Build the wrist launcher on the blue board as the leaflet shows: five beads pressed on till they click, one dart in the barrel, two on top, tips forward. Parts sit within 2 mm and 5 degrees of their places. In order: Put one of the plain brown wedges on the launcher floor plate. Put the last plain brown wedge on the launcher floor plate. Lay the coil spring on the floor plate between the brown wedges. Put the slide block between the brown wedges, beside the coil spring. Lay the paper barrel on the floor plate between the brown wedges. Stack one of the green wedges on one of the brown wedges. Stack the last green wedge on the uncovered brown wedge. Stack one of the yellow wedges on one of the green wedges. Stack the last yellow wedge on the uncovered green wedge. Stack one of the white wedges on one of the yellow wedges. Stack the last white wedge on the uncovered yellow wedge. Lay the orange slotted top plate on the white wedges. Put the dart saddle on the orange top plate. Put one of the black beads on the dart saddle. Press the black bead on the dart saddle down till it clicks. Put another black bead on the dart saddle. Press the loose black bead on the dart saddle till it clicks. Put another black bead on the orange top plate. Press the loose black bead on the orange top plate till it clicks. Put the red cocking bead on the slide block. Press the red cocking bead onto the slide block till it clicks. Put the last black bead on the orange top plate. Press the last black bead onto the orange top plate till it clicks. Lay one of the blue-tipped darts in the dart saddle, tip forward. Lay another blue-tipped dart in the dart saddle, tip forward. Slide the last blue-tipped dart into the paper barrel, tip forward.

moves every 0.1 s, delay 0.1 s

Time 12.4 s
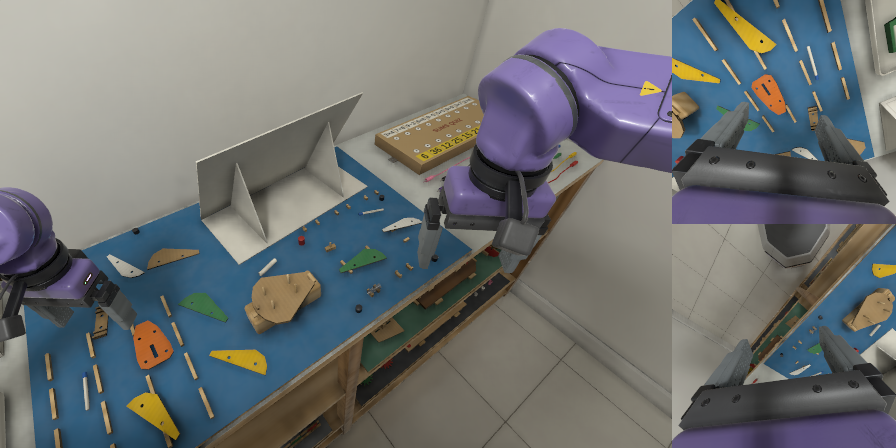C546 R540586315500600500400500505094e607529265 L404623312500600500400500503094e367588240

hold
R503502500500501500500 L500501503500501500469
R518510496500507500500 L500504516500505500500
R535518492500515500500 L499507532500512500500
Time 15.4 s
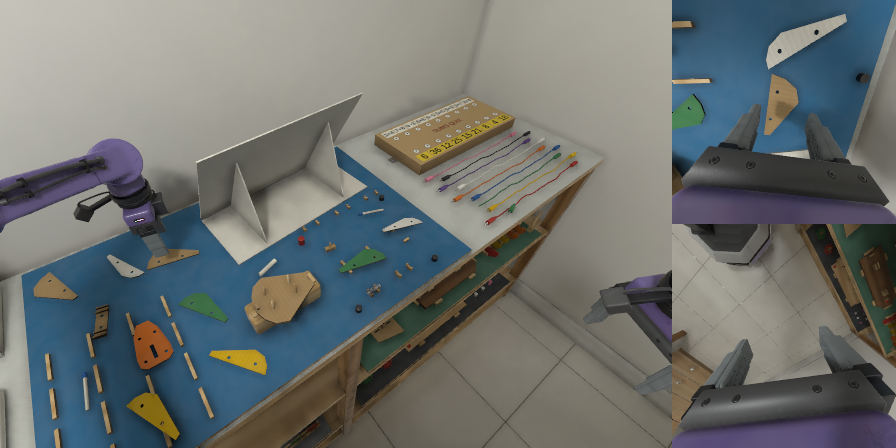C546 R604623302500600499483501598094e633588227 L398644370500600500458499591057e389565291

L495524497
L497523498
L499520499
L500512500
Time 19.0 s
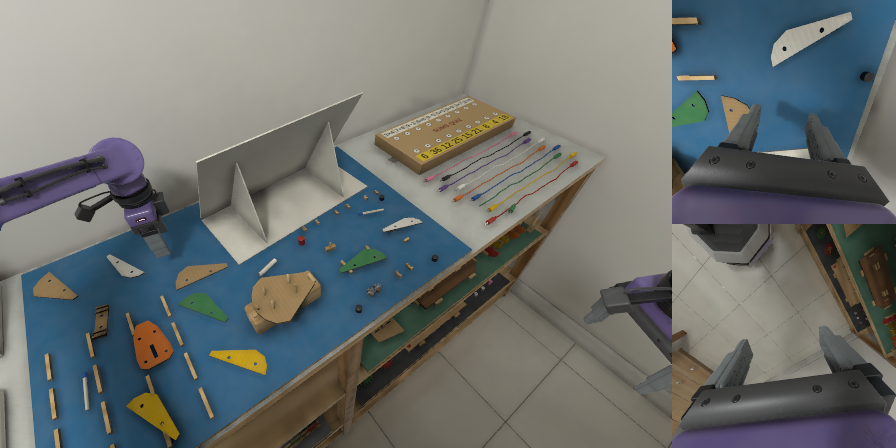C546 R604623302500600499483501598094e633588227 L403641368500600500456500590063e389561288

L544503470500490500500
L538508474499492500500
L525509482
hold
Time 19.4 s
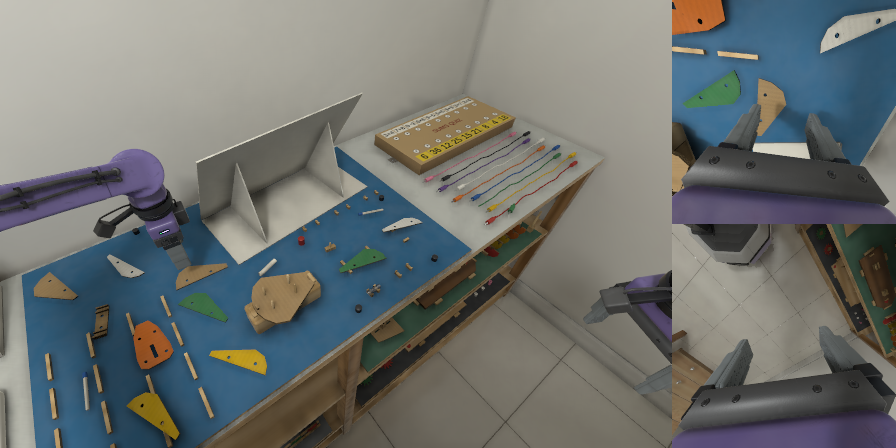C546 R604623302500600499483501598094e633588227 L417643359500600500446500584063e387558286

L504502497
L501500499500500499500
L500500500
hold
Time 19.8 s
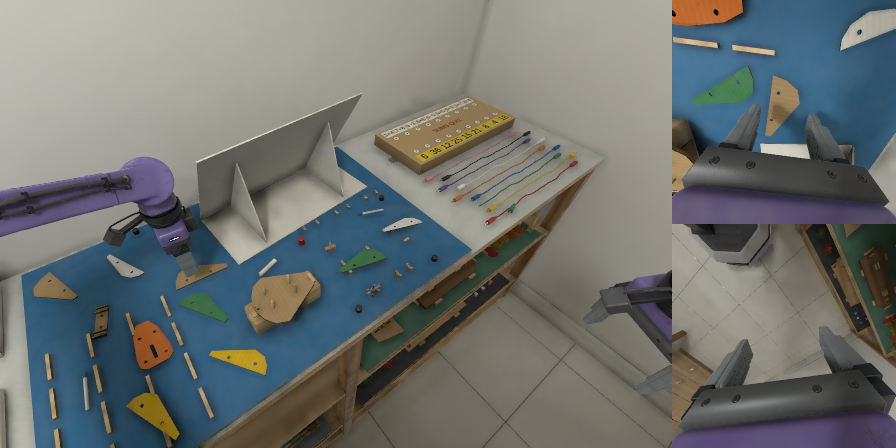C546 R604623302500600499483501598094e633588227 L418643358500600500446500584063e387558286

hold
hold
L498508499500500500494
L495516497
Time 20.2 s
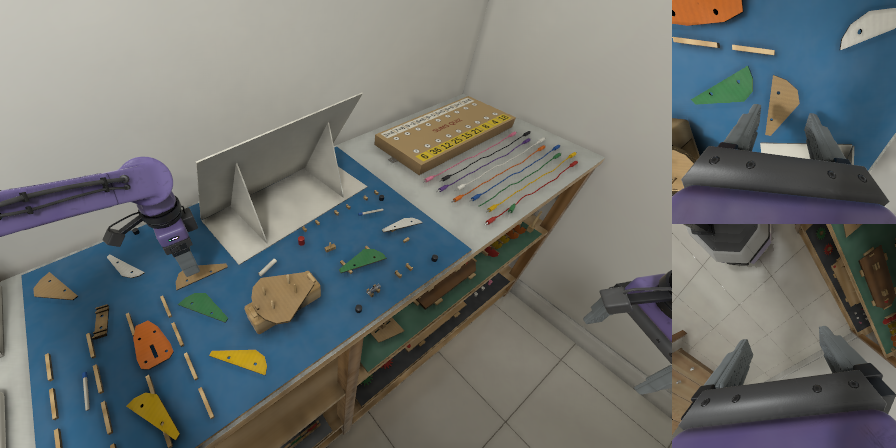C546 R604623302500600499483501598094e633588227 L418644358500600500446500584057e387558286

L494523497
L495525497
L498522499e500510503
L499519499e500510503
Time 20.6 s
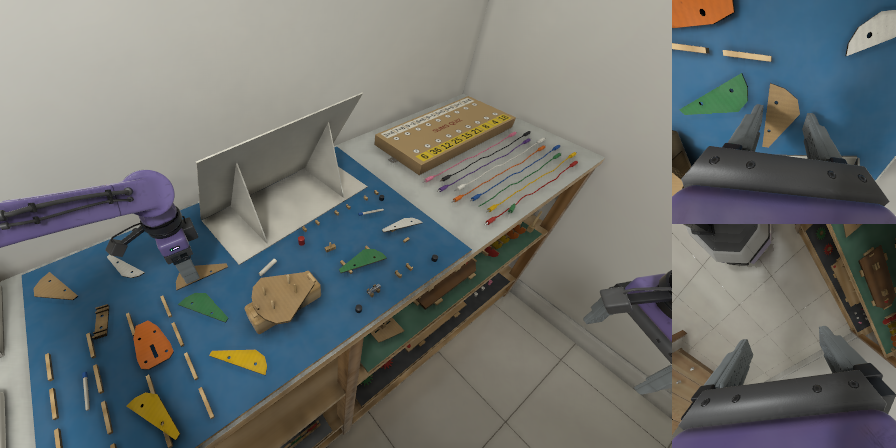C546 R604623302500600499483501598094e633588227 L417651357500600500446501584057e387561287

L500512500
hold
hold
hold
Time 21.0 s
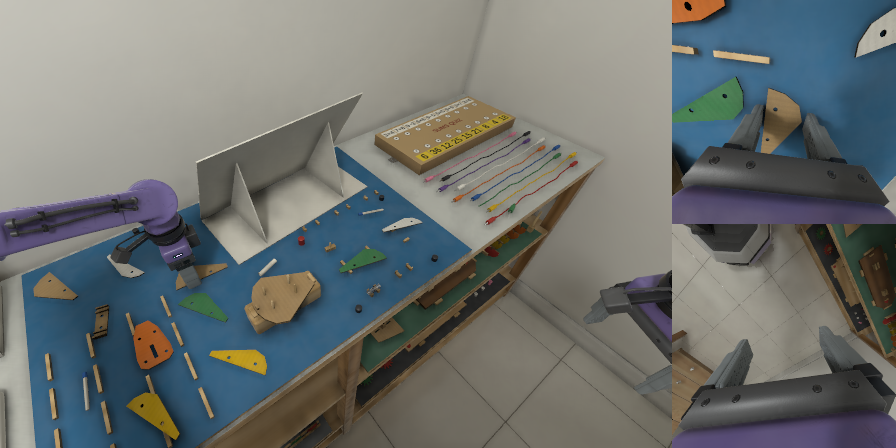C546 R604623302500600499483501598094e633588227 L417654357500600500446500584057e387563288

hold
L500500500500499500483
hold
hold
hold
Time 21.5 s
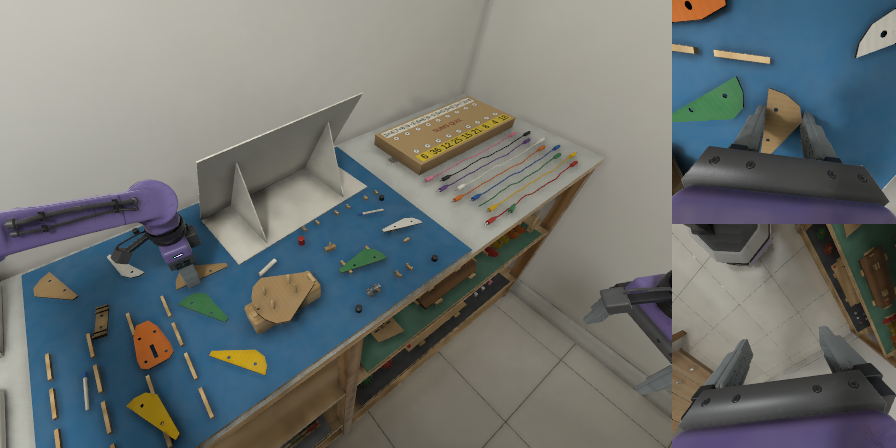C546 R604623302500600499483501598094e633588227 L417654357500600500445500584049e387563287

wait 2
L510490496
L521480493
L536472488
L546472484500499500500
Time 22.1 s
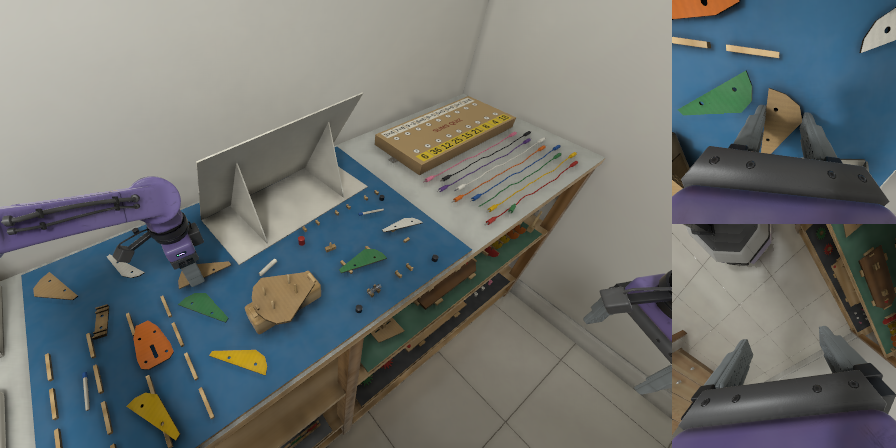C546 R604623302500600499483501598094e633588227 L422649355500600500445500583049e388560287

L552474481500498500500e512481504
L555476481499497500500e515481506
L555477481e517483508
L555476481499498500500
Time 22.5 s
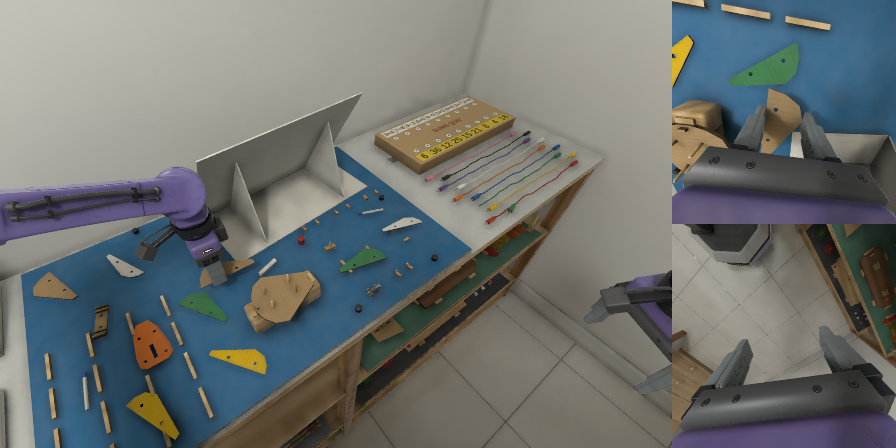C546 R604623302500600499483501598094e633588227 L442640349500600500443500582049e392553289

L555477480500498500500
L554478481500498499500
L548483483e523484508
L539488486e520490508
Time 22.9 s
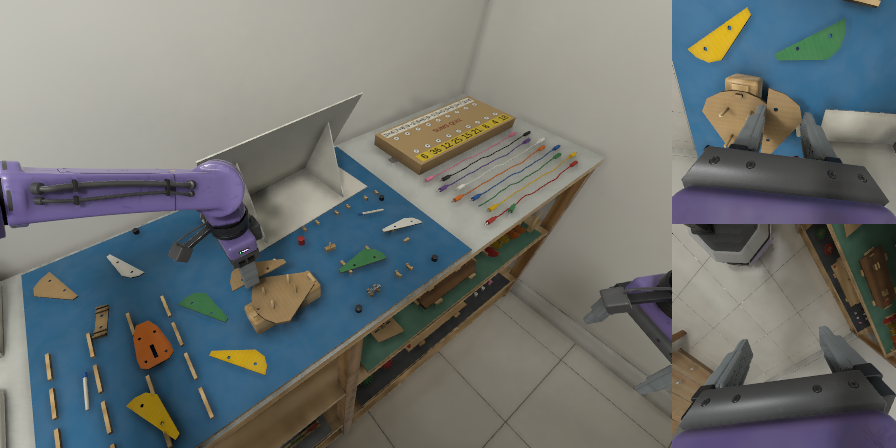C546 R604623302500600499483501598094e633588227 L458633343500600500441500581049e400546292

L524494491e512495505
Le506498503
hold
hold
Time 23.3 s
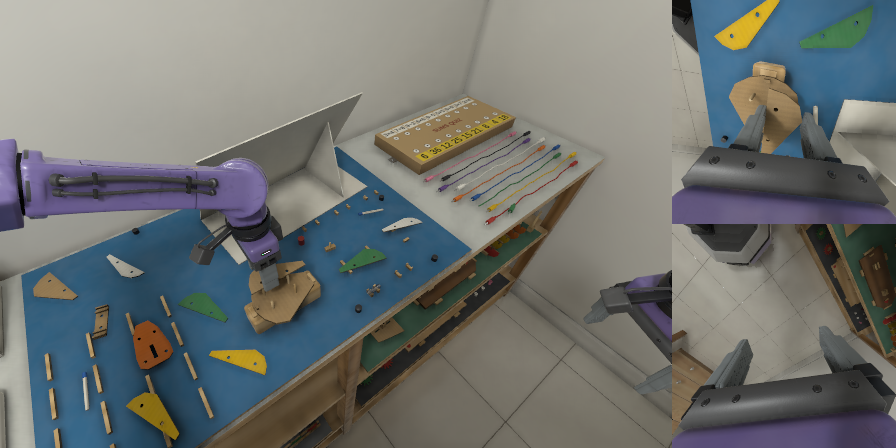C546 R604623302500600499483501598094e633588227 L464632341500600500441500581049e403545293

L500500500
hold
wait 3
L500505500500499501500
L500509499
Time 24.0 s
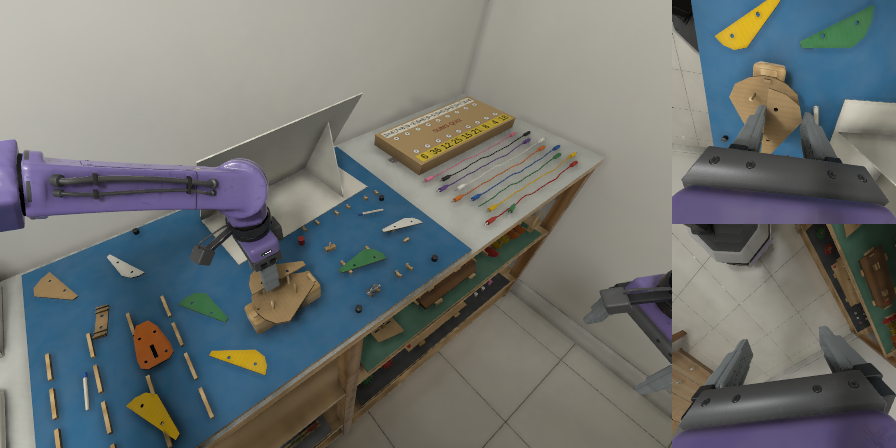C546 R604623302500600499483501598094e633588227 L464632341500600500441500581049e403545293

L500512499
L500511499
hold
hold
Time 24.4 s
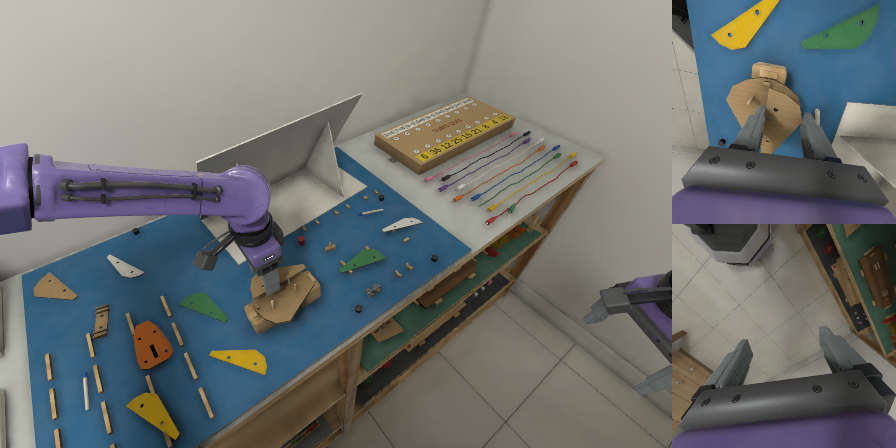C546 R604623302500600500483501598094e633588227 L464636341500600500440500580049e404546295

hold
hold
L500500500
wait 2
L500505500
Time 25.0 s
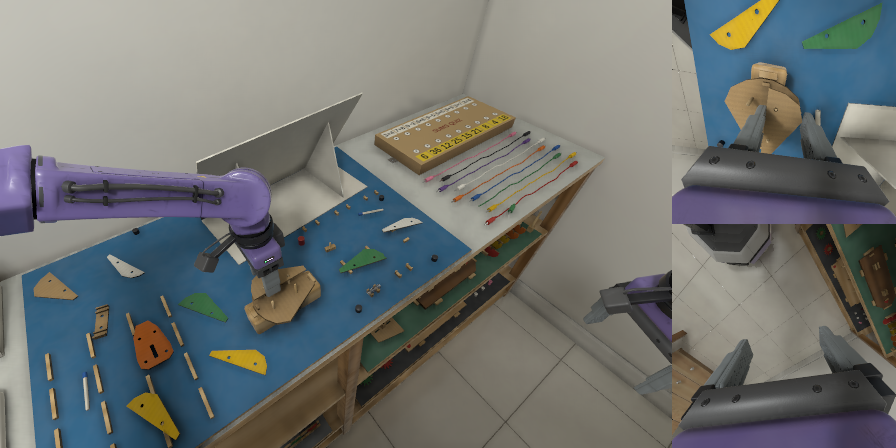C546 R604623302500600499483501598094e633588227 L464636341500600500440500580049e404546295

L500510500
L500514500
L500513500
L500509500501500500500
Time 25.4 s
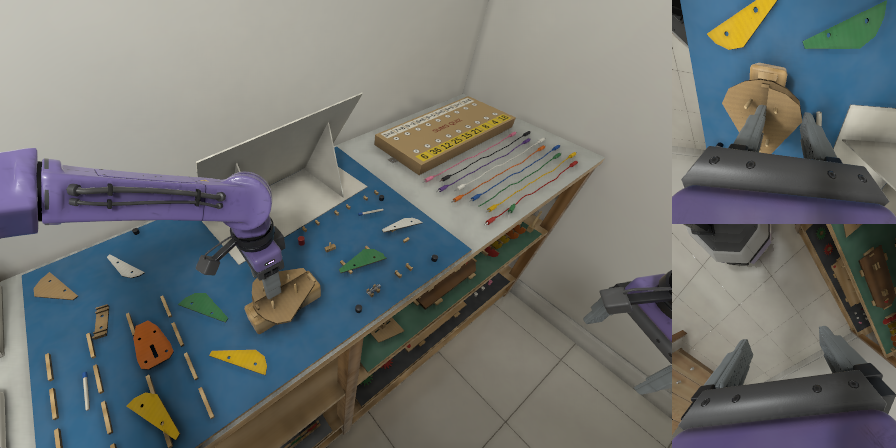C546 R604623302500600499483501598094e633588227 L464639341500600500440500580049e405547296

L500505500501500500510
L500501500500500500507
L500500500500500500500
hold
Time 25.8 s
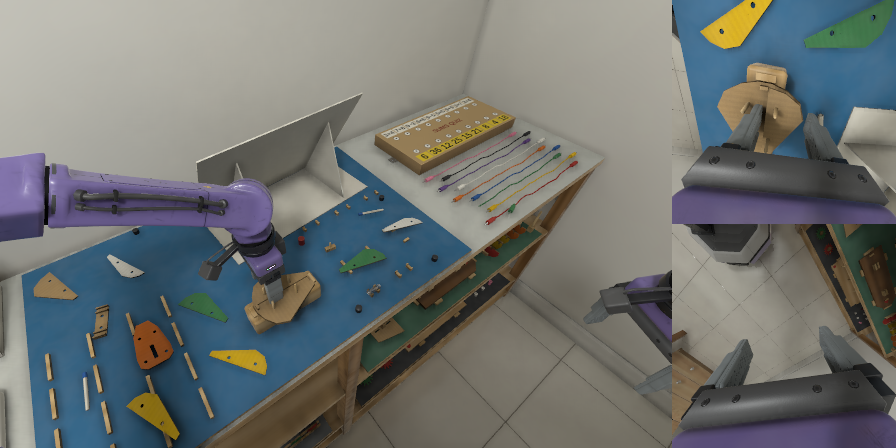C546 R604623302500600499483501598094e633588227 L464641341500600500440500580056e405547296

hold
hold
L499484500e496496495
L497470500e492491490
L483464501500502500500e481491483
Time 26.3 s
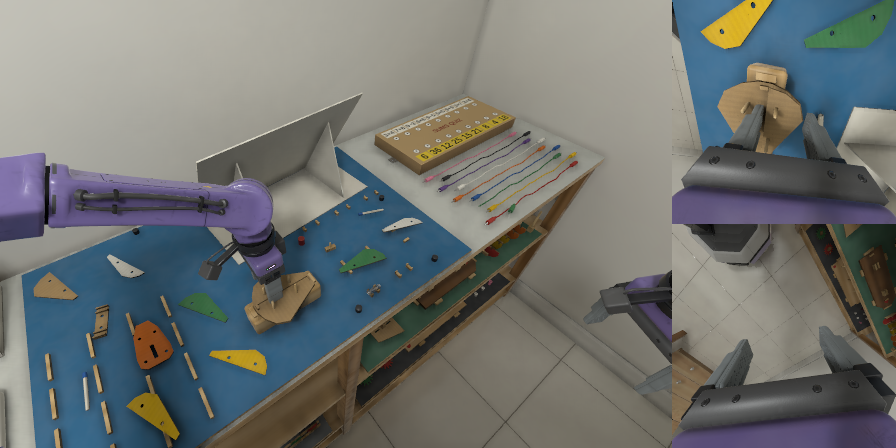C546 R604623302500600499483501598094e633588227 L464637341500600501440499580056e404546294

L465472501500505500500e472497479
L446486502500510500500e461507474
L435496503499514500507e457514471
L429501504499517500500e457519469
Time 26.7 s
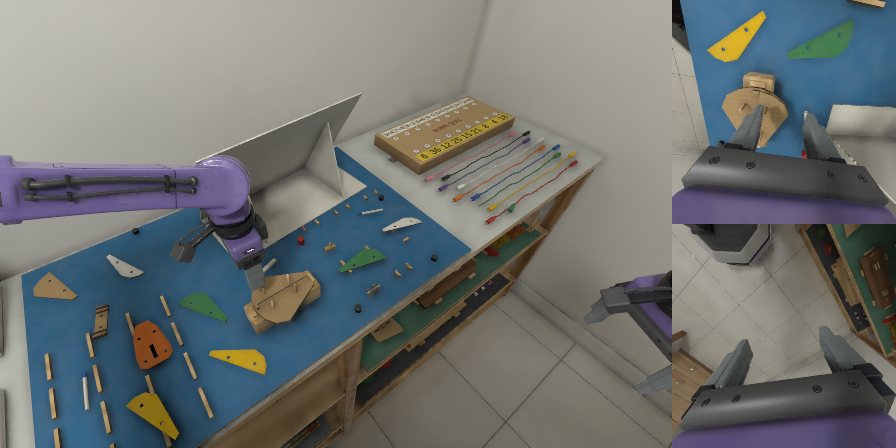C546 R604623302500600499483501598094e633588227 L452630342500600501446499584056e392547286

L428503504499519501500e460523469
L428502504500520501500e463525468
L428502504500522501500e467526468
L427503504500523501500
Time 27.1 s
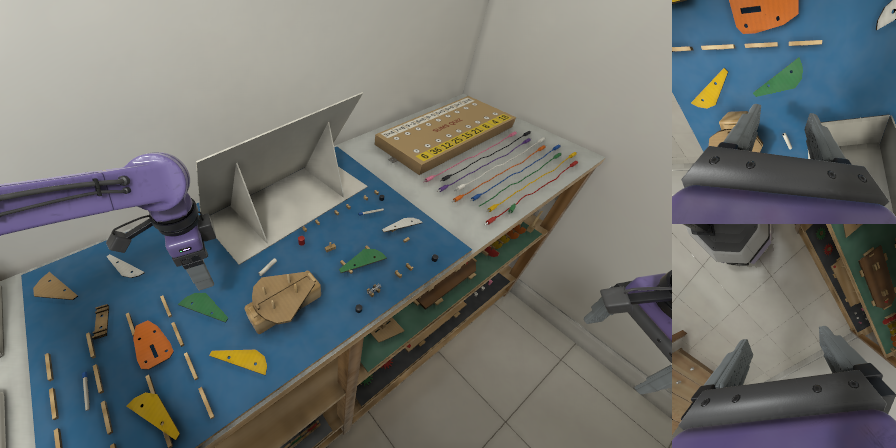C546 R604623302500600499483501598094e633588227 L429630343500600500465500594063e380555275

L427503504500524501500
L427503504500524501500
L428503504500525501500
L428502504500525501500
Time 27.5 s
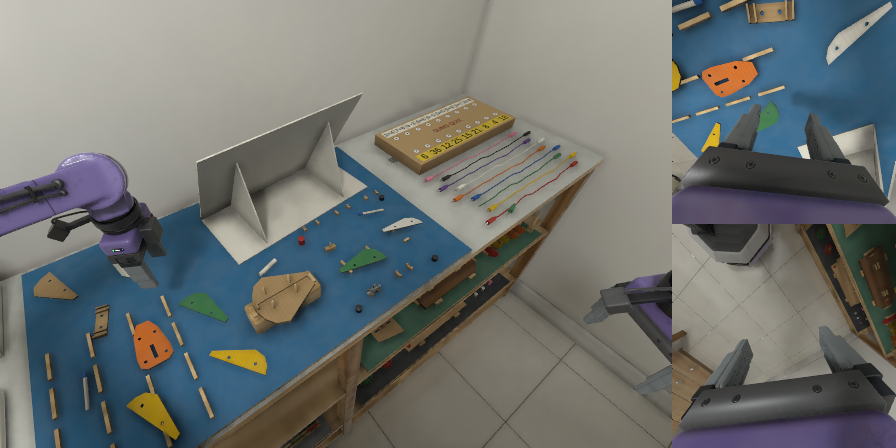C546 R604623302500600499483501598094e633588227 L402631344500600501495500600063e373562266

L427502504500525501500
L427502504500524501500
L427502504500523501500
L428503504500522501500
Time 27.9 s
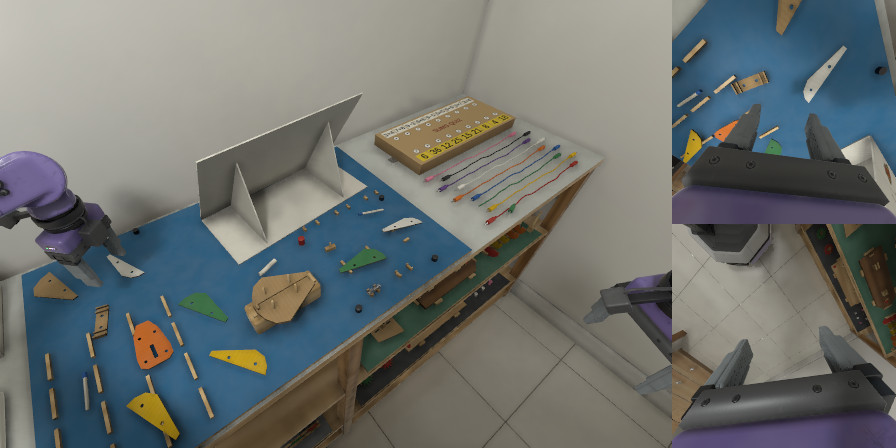C546 R604623302500600499483501598094e633588227 L381632345501600500520500598063e370567262

L427503504500521501500e501505505
L428507504500519501500e503506511
L431513504500517501500e506504517
L443525504500513501500e508506520
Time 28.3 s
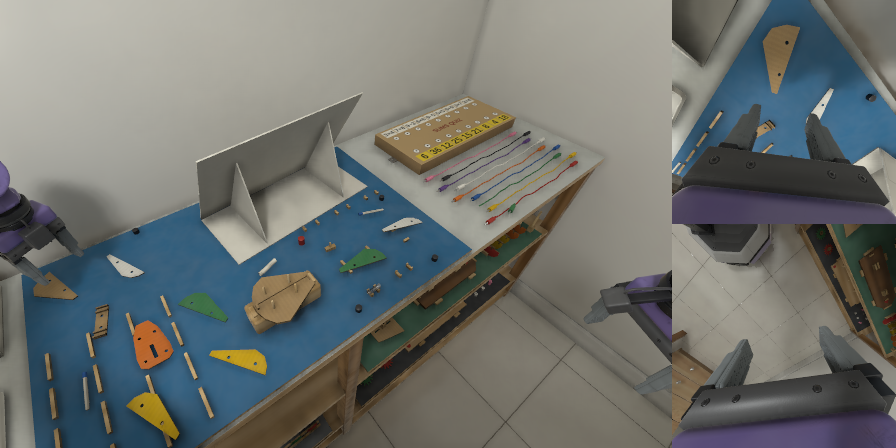C546 R604623302500600500483500598094e633588227 L357633346501600500543500590063e371568264

L457534503501510501500
L475529502
hold
hold
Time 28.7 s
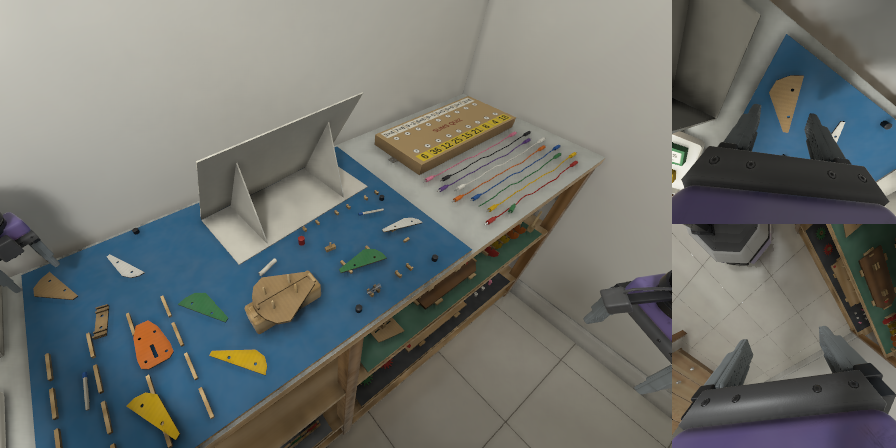C546 R604623302500600499483501598094e633588227 L344643346501600500552500585063e373570269

L499500501500500501500
L500500500
hold
hold
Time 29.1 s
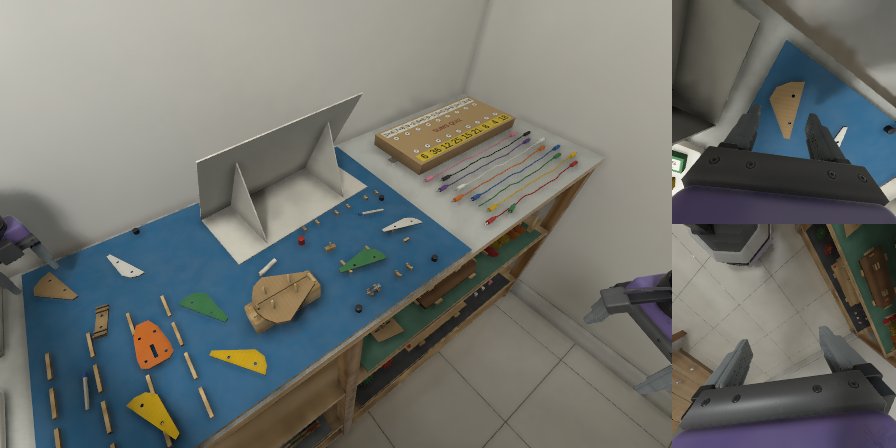C546 R604623302500600499483501598094e633588227 L343643346500600500552500585063e373570270

hold
L500500500
hold
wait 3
L501500501
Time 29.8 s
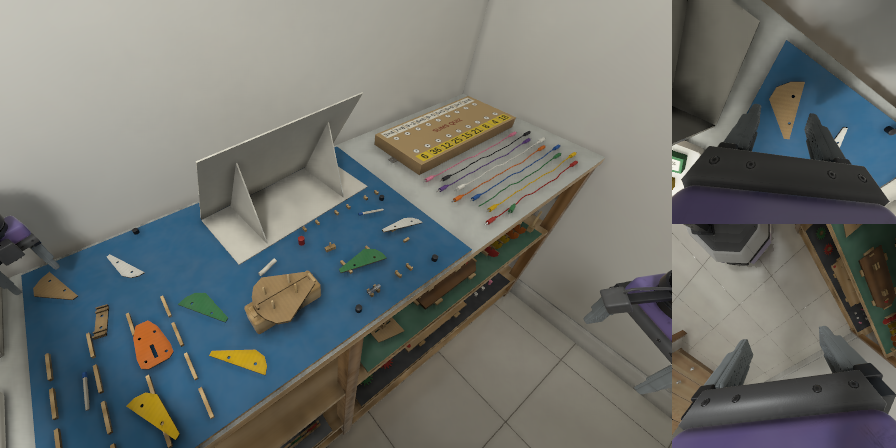C546 R604623302500600499483501598094e633588227 L343643346500600500552500585063e373570270

hold
hold
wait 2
L497507501500500500494
L495515502
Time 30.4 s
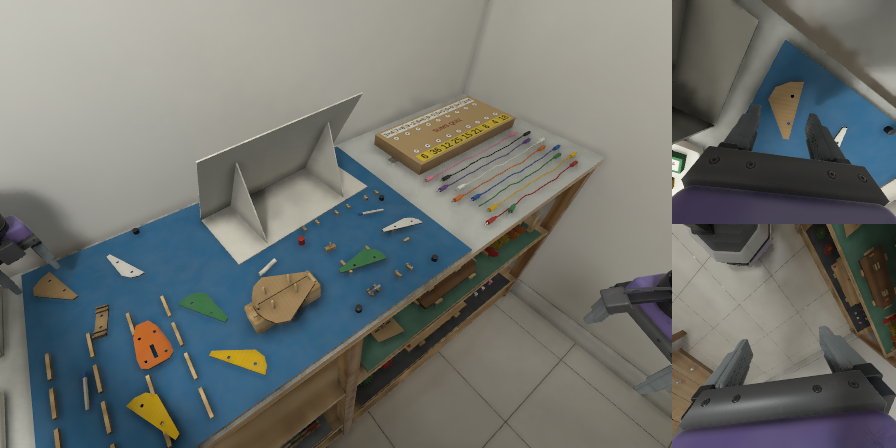C546 R604623302500600499483501598094e633588227 L343643347500600500552500585063e374570270

L495522502
L496524502
L497522501
L499518500
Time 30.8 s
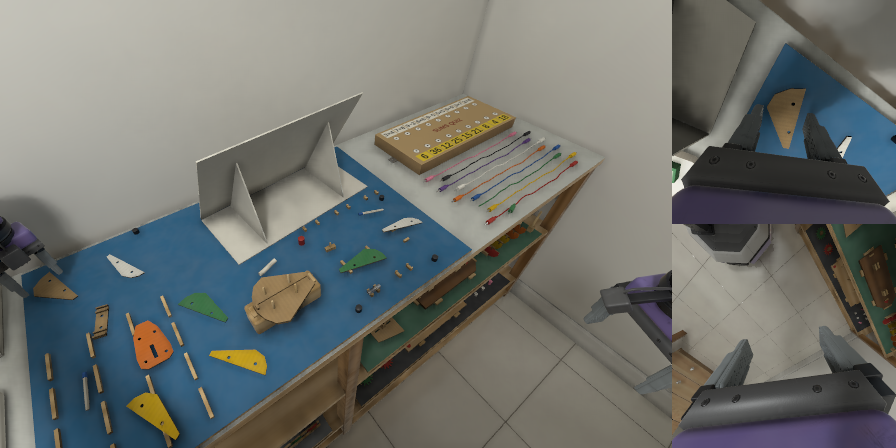C546 R604623302500600499483501598094e633588227 L342650347500600500552500585057e376573274

L499512499
hold
hold
L500500500
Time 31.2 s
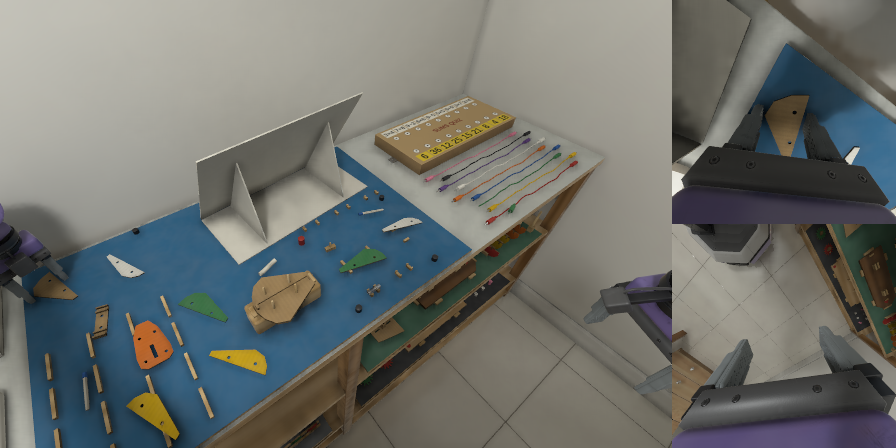C546 R604623302500600499483501598094e633588227 L342654347500600500552500585057e376574275

L500500500500500500483
hold
hold
hold
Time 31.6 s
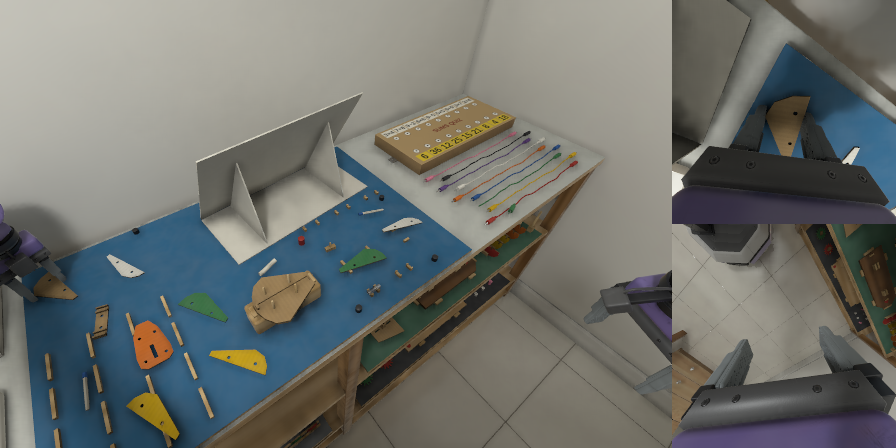C546 R604623302500600499483501598094e633588227 L342654347500600500552500585049e376574275

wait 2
L507484499500499500500
L515467498500497500500
L526450496500494500500
L535444494500490499500
L545448493499487499500
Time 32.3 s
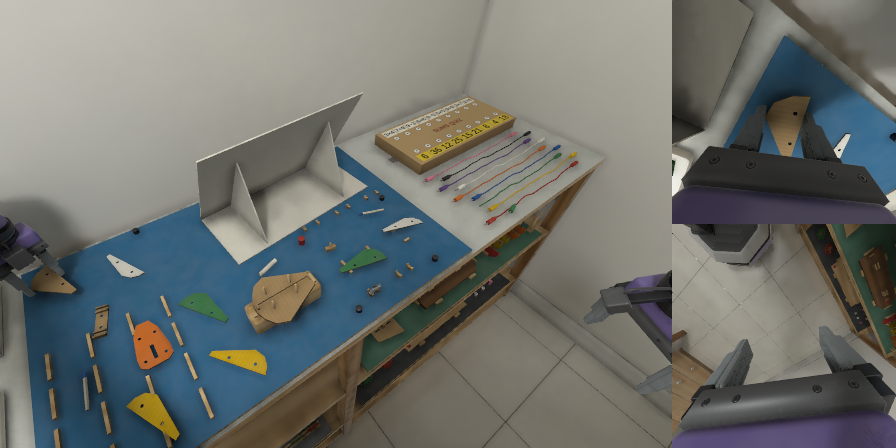C546 R604623302500600499483501598094e633588227 L347644347499600501549500587049e372569267

L553456492499485499500
L561470491499484499500
L566481489499483499500
L570491488499481499500e497502492
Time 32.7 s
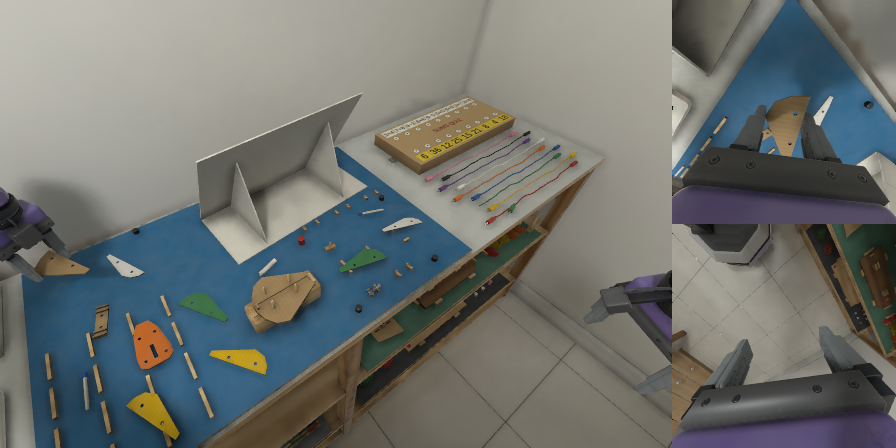C546 R604623302500600499483501598094e633588227 L367629344500600501531499595049e370567260

L572496489499480499500e499500497
L572499489499480499500e501498502
L572499489499479499500
L572500488499479499500
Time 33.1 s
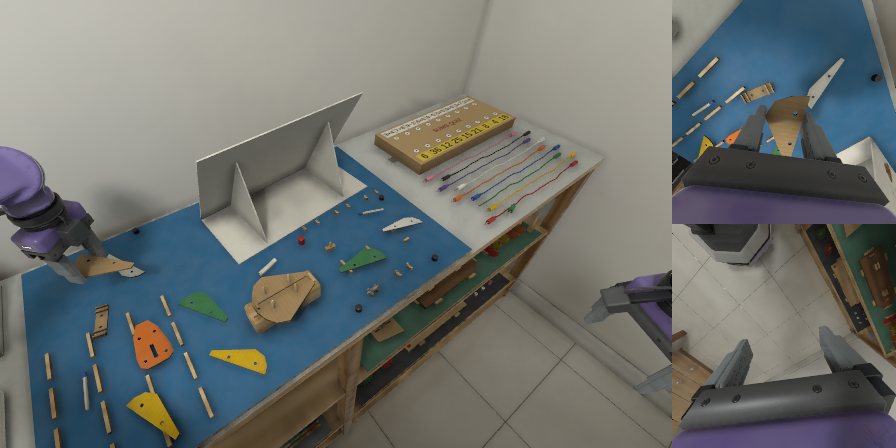C546 R604623302500600499483501598094e633588227 L388628341500600500511500599049e370567259

L572500488499478499500
L572500488499479499500
L572500489500478499500
L572500489500479499500e518476526
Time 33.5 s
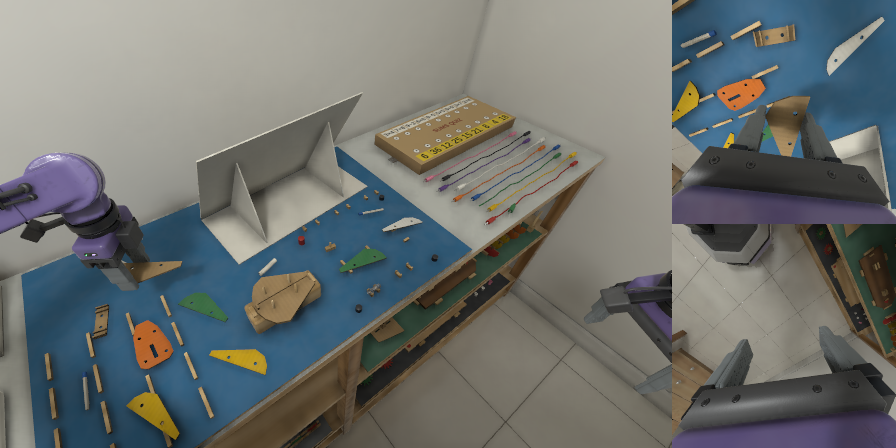C546 R604623302500600499483501598094e633588227 L414628337500600500484500599049e373560265

L572500489500479499500e522476529
L572500488499480499500e527475532
L572500488499481499500e532474534
L572500488499482499500e537474534
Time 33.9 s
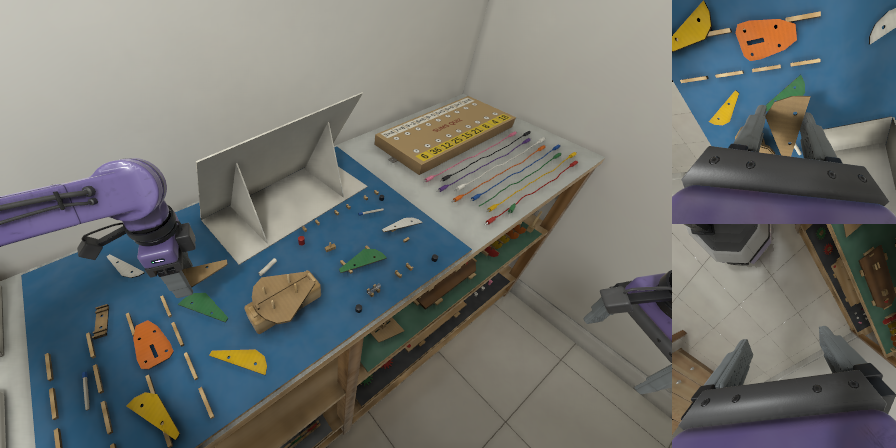C546 R604623302500600499483501598094e633588227 L435628334500600500464500593049e381552276

L572500489500483499500e542475534
L572501489500485499500e546477533
L570502489500486499500e548480531
L560508490500489499500e544487527
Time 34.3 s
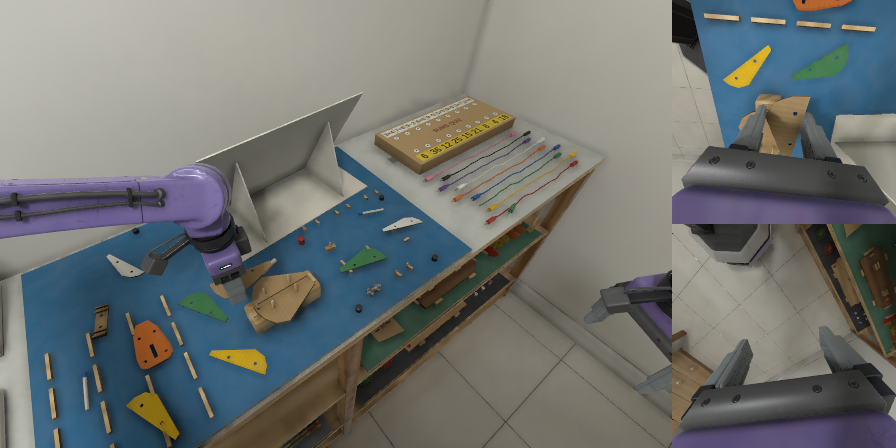C546 R604623302500600499483501598094e633588227 L459628331500600500447501585049e396543287

L546514492500492499500
L528513495
hold
hold
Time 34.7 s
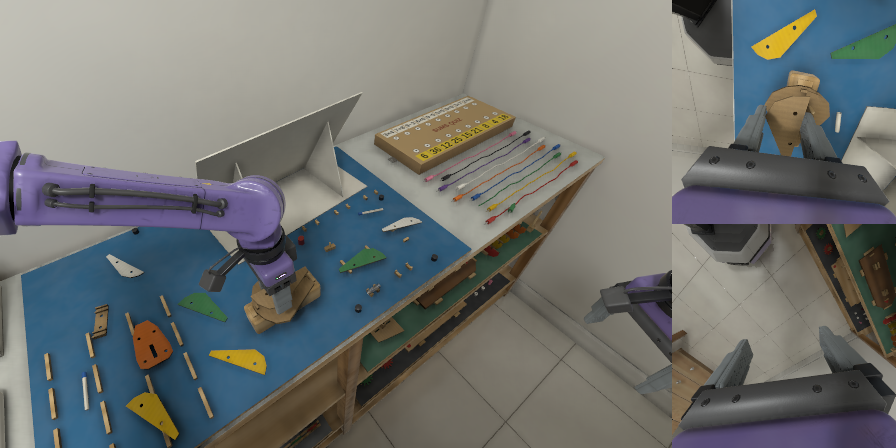C546 R604623302500600499483501598094e633588227 L473632329501600499439501579049e405542293

hold
hold
hold
hold
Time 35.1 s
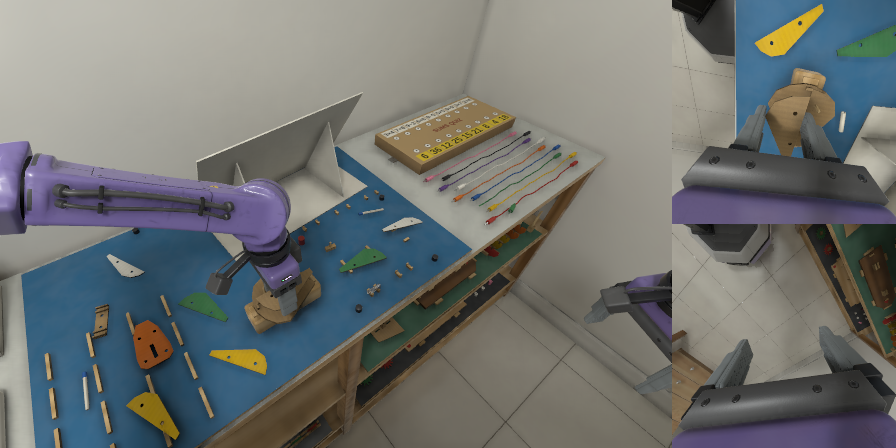C546 R604623302500600499483501598094e633588227 L474632329501600500439501579049e406542293

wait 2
L500505500
L500510500499500500500
L500513500
L499511500
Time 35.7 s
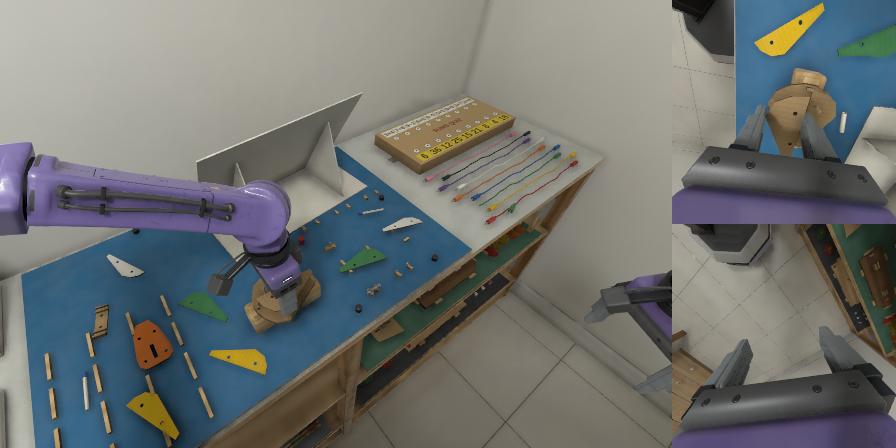C546 R604623302500600499483501598094e633588227 L474634329501600499439502579049e406543294

L499507499
L499505499
hold
hold
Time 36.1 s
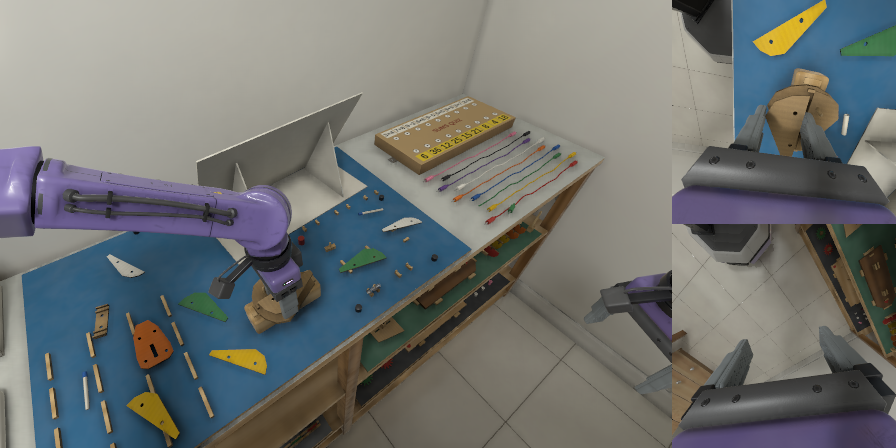C546 R604623302500600500483500598094e633588227 L474635329501600500439501579049e406543295

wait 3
L499497500
L499490500500500500500
L499489500
L500491499
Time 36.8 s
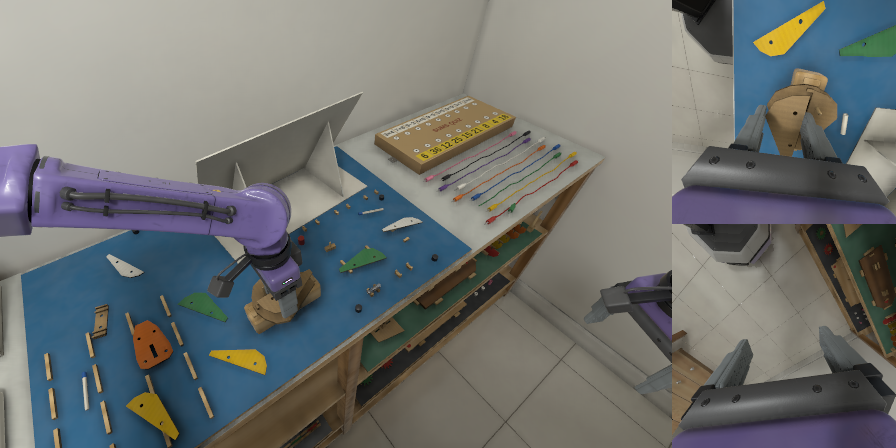C546 R604623302500600499483501598094e633588227 L474633329501600499439501580049e406542293

hold
hold
hold
hold
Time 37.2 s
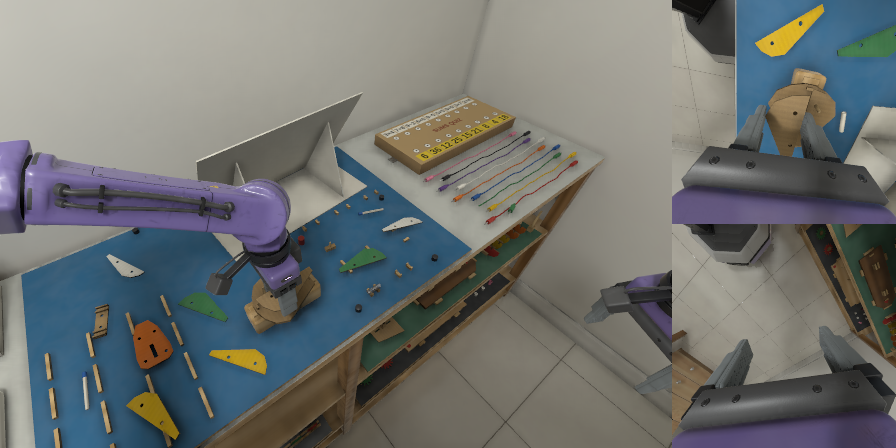C546 R604623302500600499483501598094e633588227 L474632329501600500439501579049e406541293

hold
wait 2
L499504500497500502500
L499508500494500503500
L499512500494500503500e509509510
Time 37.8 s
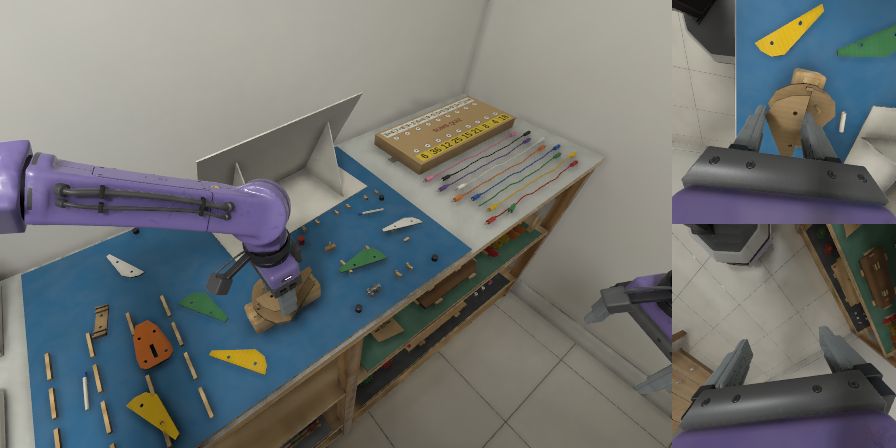C546 R604623302500600499483501598094e633588227 L473632329500600498439502580049e407542294

L500512500e505509508
L500509500
hold
hold
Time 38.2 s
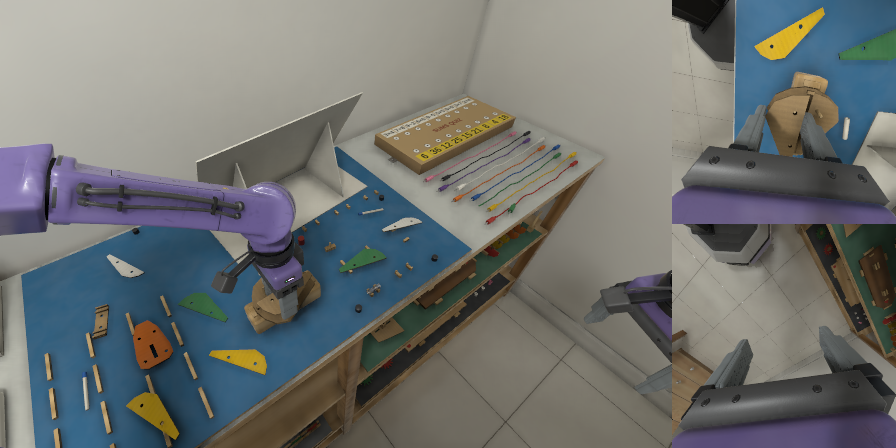C546 R604623302500600500483500598094e633588227 L473636329498600494439504579049e408544296

hold
hold
hold
hold
L500506500
